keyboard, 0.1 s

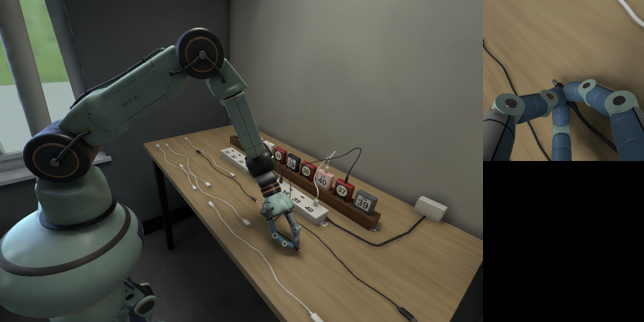R 169 521 476, 41 71 -58, -40 71 58, 1, tips 0 -5 144, 10 3 145, -11 3 145. Base. Camera 556, 2 48 88, 100 -3 0

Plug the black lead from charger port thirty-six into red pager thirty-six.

> a1 r11 s1 x1
